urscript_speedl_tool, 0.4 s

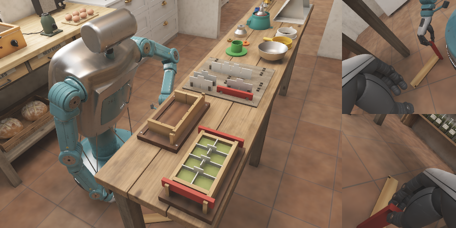R -332 1326 831, 10 99 10, 99 -10 -6, 7, tips 15 35 125, 24 56 126, 7 58 125. L -115 1089 1116, 0 100 0, 13 0 99, 25, tips 15 -27 125, 24 -67 126, 7 -67 125. Base. Camera 1479, -4 63 77, 100 6 0

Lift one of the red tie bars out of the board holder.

speedl(in_tool([-0.001, -0.010, -0.003, -0.07, 0.02, 0.10]), a=5) # right
rq_move(255) # right
set_thumb([0.000, 0.000, 0.000]) # right
set_index([0.000, 0.000, 0.000]) # right
set_middle([0.000, 0.000, 0.000]) # right
speedl(in_tool([0.000, 0.000, 0.000, 0.00, 0.00, 0.00]), a=5) # left
rq_move(188) # left
set_thumb([0.000, 0.000, 0.000]) # left
set_index([0.000, 0.000, 0.000]) # left
set_middle([0.000, 0.000, 0.000]) # left
set_base([0.000, 0.000, 0.000])
